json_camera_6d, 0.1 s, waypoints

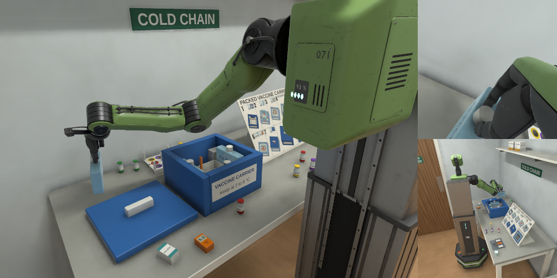R -387 61 872, -12 87 49, -50 -48 73, 9, tips 15 30 124, 16 64 125, 7 44 63, -10 42 56. Base. Camera 548, -4 -92 -39
{"arm": {"position": [-0.387, 0.061, 0.872], "rotation": [-0.860, 0.154, -0.486, -0.496, -0.475, 0.727], "gripper": 0.009, "thumb": [0.015, 0.030, 0.124], "index": [0.016, 0.064, 0.125], "middle": [0.007, 0.044, 0.063], "ring": [-0.010, 0.042, 0.056]}, "base": [0.000, 0.000, 0.000]}

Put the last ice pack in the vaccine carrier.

{"arm": {"position": [-0.387, 0.063, 0.862], "rotation": [-0.680, 0.220, -0.699, -0.692, -0.506, 0.515], "gripper": 0.000, "thumb": [0.017, 0.050, 0.118], "index": [0.018, 0.046, 0.119], "middle": [0.007, 0.044, 0.063], "ring": [-0.010, 0.042, 0.056]}, "base": [0.000, 0.000, 0.000]}
